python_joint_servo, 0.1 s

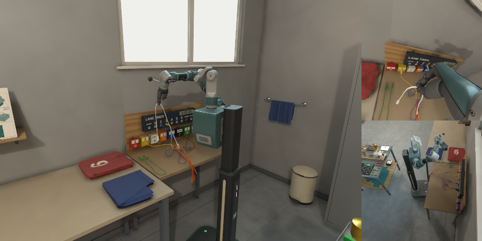R joints 137 18 -99 100 -82 102 -58, 475 22 1265, 11 12 -99, 72 -69 0, 0, tips 15 40 125, 22 47 124, 8 48 125, -10 43 56, -22 42 51. Torso joints 707. Base. Camera -601 1145 1556, 59 -76 -26, -79 -61 0
arm.servo_j([2.383, 0.308, -1.720, 1.751, -1.424, 1.779, -1.013])
arm.gripper.move(0.000)
arm.move_thumb(0.015, 0.040, 0.125)
arm.move_index(0.022, 0.047, 0.124)
arm.move_middle(0.008, 0.048, 0.125)
arm.move_ring(-0.010, 0.043, 0.056)
arm.move_little(-0.022, 0.042, 0.051)
torso.move(0.707)
base.move(0.000, 0.000, 0.000)

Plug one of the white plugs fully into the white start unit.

arm.servo_j([2.383, 0.308, -1.720, 1.750, -1.424, 1.779, -1.014])
arm.move_thumb(0.017, 0.062, 0.116)
arm.move_index(0.021, 0.038, 0.121)
arm.move_middle(0.006, 0.039, 0.120)
arm.move_ring(-0.011, 0.042, 0.056)
arm.move_little(-0.021, 0.041, 0.052)
